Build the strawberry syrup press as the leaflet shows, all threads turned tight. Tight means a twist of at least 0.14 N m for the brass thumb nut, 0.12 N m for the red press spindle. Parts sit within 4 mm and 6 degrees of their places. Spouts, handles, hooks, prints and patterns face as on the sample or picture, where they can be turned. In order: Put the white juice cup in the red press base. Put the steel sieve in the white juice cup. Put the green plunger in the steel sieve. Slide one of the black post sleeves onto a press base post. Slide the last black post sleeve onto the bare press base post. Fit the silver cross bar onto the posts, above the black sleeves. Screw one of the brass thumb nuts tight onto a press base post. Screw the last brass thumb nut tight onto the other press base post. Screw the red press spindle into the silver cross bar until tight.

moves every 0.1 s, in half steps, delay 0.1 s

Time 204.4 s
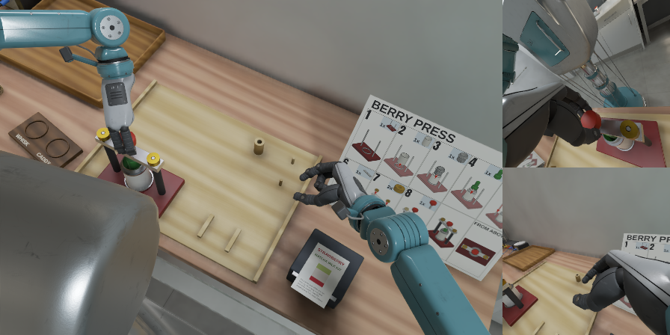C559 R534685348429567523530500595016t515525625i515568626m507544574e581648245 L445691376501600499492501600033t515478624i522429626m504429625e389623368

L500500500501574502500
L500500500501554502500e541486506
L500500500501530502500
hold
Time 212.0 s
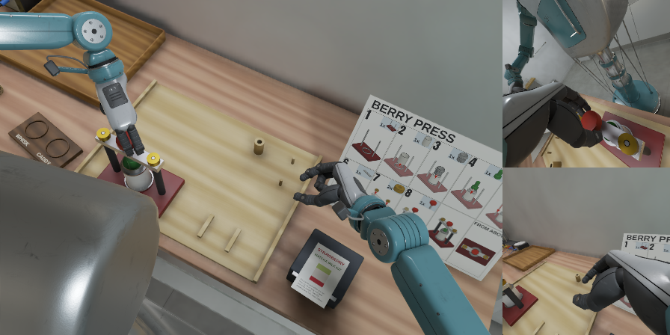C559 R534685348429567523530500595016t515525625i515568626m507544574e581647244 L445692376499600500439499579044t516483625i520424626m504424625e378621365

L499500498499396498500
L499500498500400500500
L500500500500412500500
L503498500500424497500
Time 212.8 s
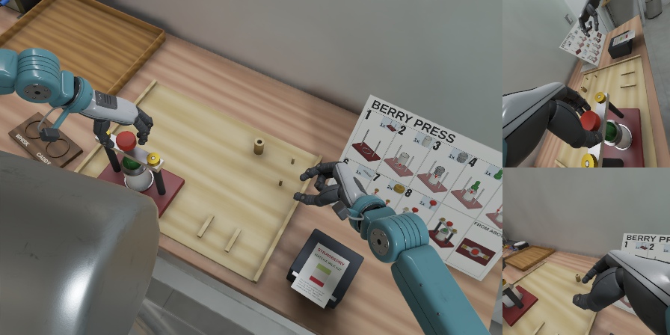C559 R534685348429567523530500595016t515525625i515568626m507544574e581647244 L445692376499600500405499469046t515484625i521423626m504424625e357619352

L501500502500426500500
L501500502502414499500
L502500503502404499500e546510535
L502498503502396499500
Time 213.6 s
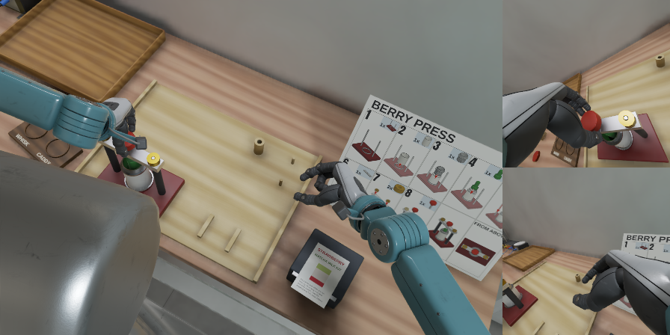C559 R534685348429567523530500595016t515525625i515568626m507544574e581647245 L445692376500600500508500400045t515484625i521423626m504424625e375625363

L500500500500436503500i500506500
L500502500500472503500t500495500i500507500m500505500
L500502500498506501500t499500500i500502500m500505500
L499502498500532500500t500497499i500504499m500501500
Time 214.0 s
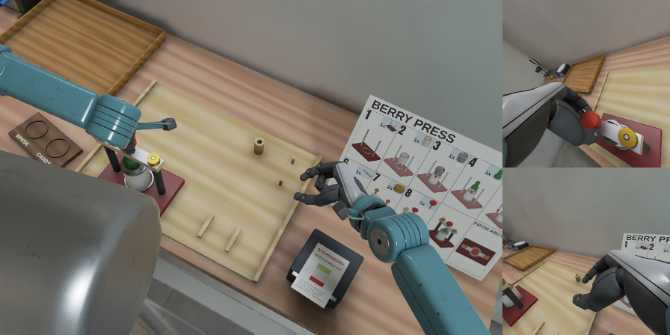C559 R534685348429567523530500595016t515525625i515568626m507544574e581647245 L445692376500600500541500409035t515479625i521429626m504429626e386628367

L499502498500550500500t500492498i500506498m500501499e459482489
L500502497500568500500t501487497i500509498m501502499
L500502497500582500500
L499500498499588498500t501488498i499509498m500503499
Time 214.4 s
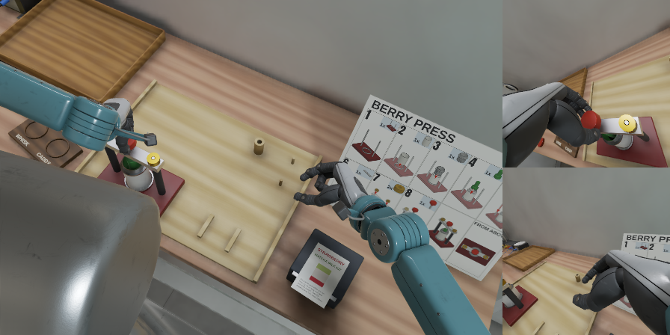C559 R534685348429566523530500595016t515525625i515568626m507544574e581647244 L445692376500600500496500400034t515478624i522429626m504429625e374625363

L500500500499588498500m500504499
L500500500500588500500e431478457
L499502498500588500500
L499502498498586501500
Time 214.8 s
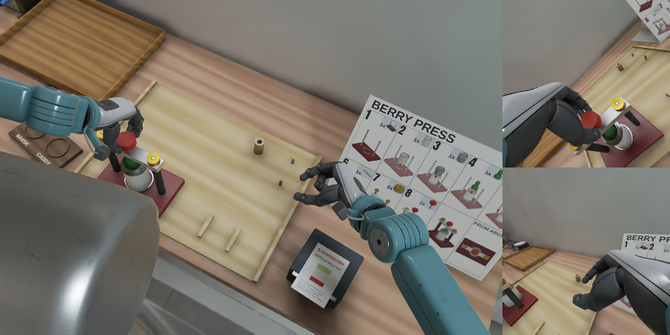C559 R534685348429566523530500595016t515525625i515568626m507544574e581647244 L445692376499600500437500422033t515478624i521429625m504429625e360621355

L499502498497584500500
L500502500499576498500e489480493
L500502500499568498500
L500502500500566500500
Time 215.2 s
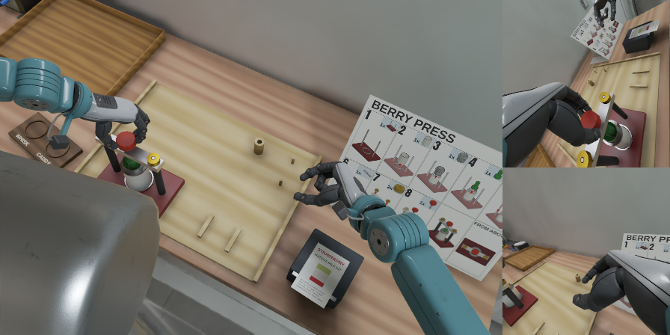C559 R534685348429567523530500595016t515525625i515568626m507544574e581647244 L445692376500600499406499467033t515478624i521429625m504429625e357617352

L500502500500566500500
L500502500500566500500e520510515
L500502500500572500500
L500500500500582500500
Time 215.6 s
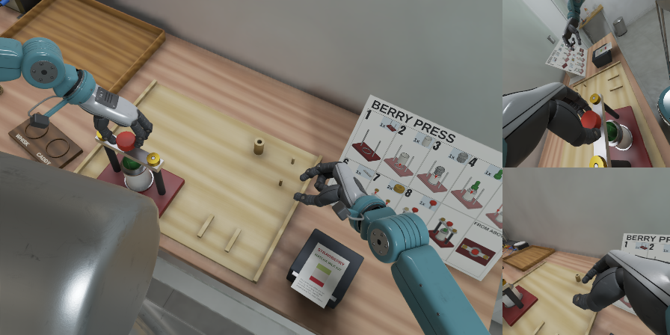C559 R534685348429567523530500595016t515525625i515568626m507544574e581647244 L445692376500600500400500508033t516478624i521429625m504429625e359618354

L500500500500588500500
L500500500500590500500
L502500499500590500500
L502500499500590500500
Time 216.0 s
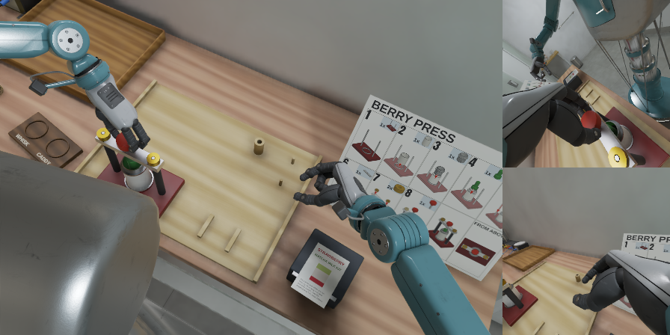C559 R534685348429567523530500595016t515525625i515568626m507544574e581647244 L445692376500600500424500565033t516478624i521430625m504430625e369621361

L502502499500590500500e576504532
L500500500500588500500
L500500500501588502500
L502502499501590502500e572498517
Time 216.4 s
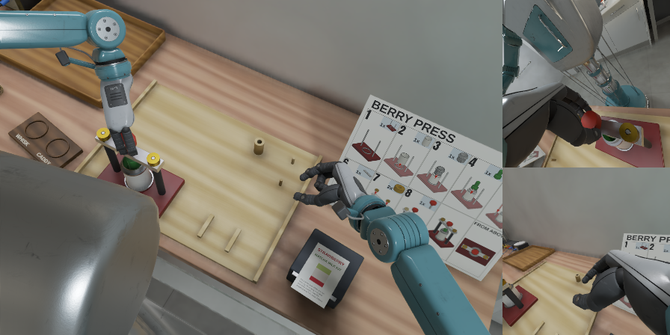C559 R534685348429567523530500595016t515525625i515568626m507544574e581647245 L445692376501600500477501597033t516478624i521430625m504430625e384622367

L503500500501580502500e567486514
L503500500501564502500t499488497m500502499
L502500499501542502500
hold
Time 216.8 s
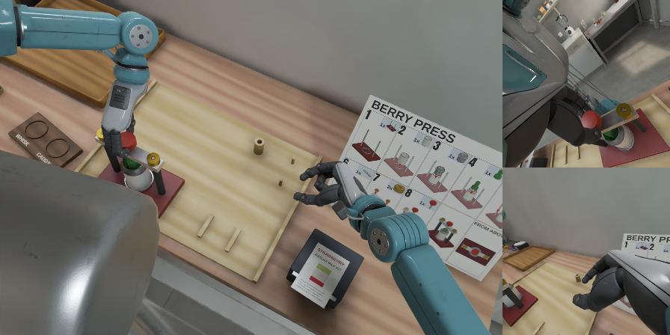C559 R534685348429567523530500595016t515525625i515568626m507544574e581647245 L445692376500600500528500596033t517478624i521430625m504430625e396621370

hold
L502500499500504500500t498489498i500507499
Lt499495500i500503500m500501500
L502500499501480502500t500501500i500499500m500499500
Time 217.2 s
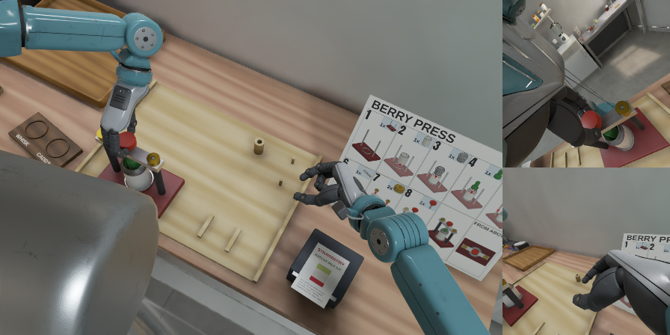C559 R533685348429567523530500595016t515525625i515568626m507544574e581647245 L445692376500600499534501594034t517478624i521430626m504430625e398621370

L502500499501452502500t500501500
L500502500501422502500t500502500i500498500m500498500e447496491
L500502500500404500500t500502500i500498500m500497500
L499500498500396500500t500503500i500496500m500496500
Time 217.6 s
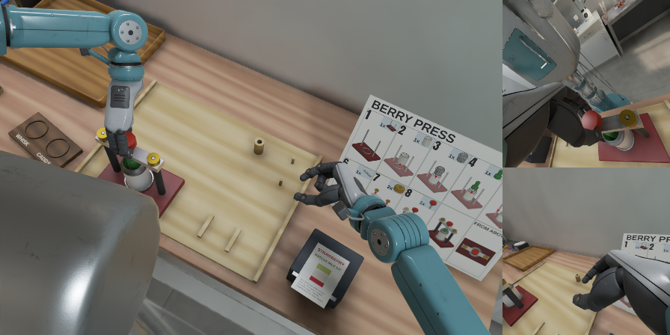C559 R534685348429566523530500595016t515525625i515568626m507544574e581647244 L445692376500600500493500600038t517481624i521428626m504428625e392621369

L499498498500394500500e411496471
L499500498500394500500t500501500i500497500m500497500
L500500500502394499500t499500500
L500500500502396499500t499500500
